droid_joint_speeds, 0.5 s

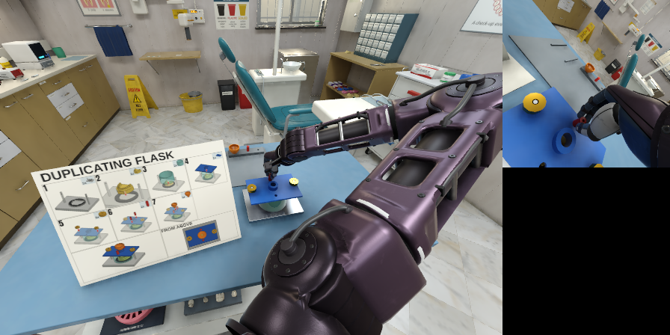R joints 46 125 -74 130 54 -37 71, 278 -479 111, 0 0 -100, 82 -57 0, 6, tips 12 28 104, 20 46 105, 5 46 105, -8 36 47, -18 35 43. Torso joints 620. Base. Head -57 41. Camera 95 -74 529, 41 -63 -66, -84 -54 0

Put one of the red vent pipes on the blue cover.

[0.00, 0.00, 0.00, 0.00, 0.00, 0.00, 0.00, 0.87, -0.003, -0.027, 0.007, 0.002, 0.018, 0.004, -0.001, 0.018, 0.004, 0.000, 0.000, 0.000, 0.000, 0.000, 0.000, 0.000, 0.000, 0.000, 0.000, 0.00, 0.00]
